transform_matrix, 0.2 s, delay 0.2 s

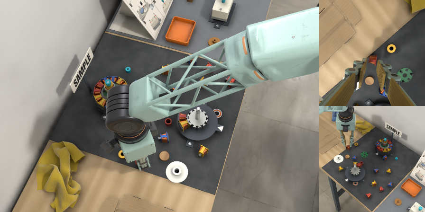R 950 348 74, -1 -1 -100, 65 -76 0, 30. Camera 731 649 1131, 19 -41 -89, -94 -33 -5
matrix: 0.761 0.648 -0.008 0.950 0.648 -0.761 -0.006 0.348 -0.010 0.000 -1.000 0.074; gripper: 0.030

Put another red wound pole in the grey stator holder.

matrix: 0.765 0.644 0.002 0.950 0.644 -0.765 0.004 0.347 0.004 -0.002 -1.000 0.069; gripper: 0.037
